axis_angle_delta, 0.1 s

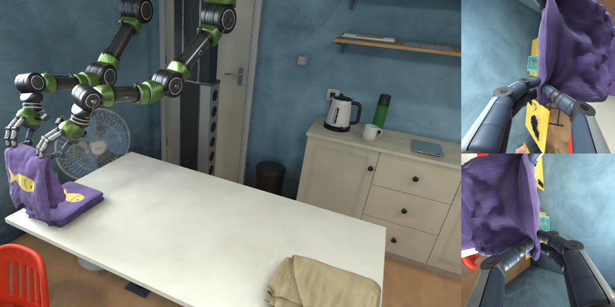R 833 -156 292, 81 29 -51, 53 0 85, 2, tips 0 -13 143, 12 5 147, -12 6 147. L 834 -14 291, 81 -29 -50, -53 0 -85, 2, tips 0 14 144, 12 -4 147, -12 -6 147. Base. Camera 1482 917 798, -83 -35 -42, -42 91 7

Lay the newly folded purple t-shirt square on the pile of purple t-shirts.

right position: 0.0 0.0 -0.8; rotation: 0.30 -0.60 0.74 0.7; gripper: 0.0; thumb: 0.0 2.4 -1.2; index: 0.0 -2.1 -1.1; middle: 0.0 -2.1 -1.2
left position: -0.1 0.0 -0.8; gripper: 0.0; thumb: 0.0 -2.5 -1.2; index: 0.0 2.1 -1.2; middle: 0.0 2.1 -1.1
base: 0.0 0.0 0.0
